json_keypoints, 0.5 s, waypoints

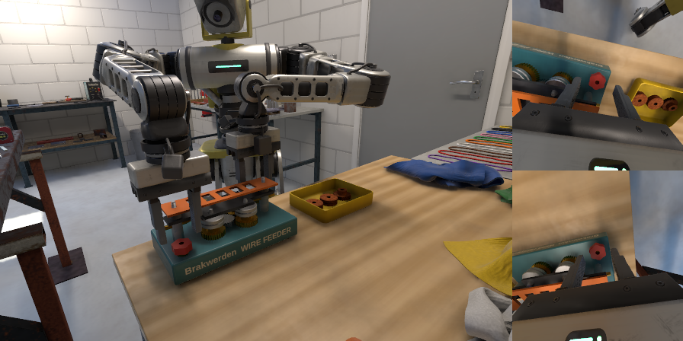R 591 -78 90, 0 0 -100, 52 -86 0, 48. L 404 55 90, 0 0 -100, -52 85 0, 60. Base. Camera 1008 39 327, -95 3 -32, 5 100 -5
{"right": {"points": [591.5, -77.8, 210.4, 573.9, -49.0, 90.4, 608.8, -106.8, 90.4]}, "left": {"points": [404.3, 55.0, 209.8, 383.0, 88.6, 89.8, 424.5, 20.6, 89.9]}, "base": [0.0, 0.0, 0.000]}

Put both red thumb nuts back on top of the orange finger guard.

{"right": {"points": [591.8, -77.8, 180.2, 573.9, -49.1, 60.2, 609.4, -106.6, 60.3]}, "left": {"points": [404.7, 52.1, 179.4, 387.0, 81.5, 59.5, 422.2, 23.7, 59.3]}, "base": [0.1, 0.0, 0.000]}
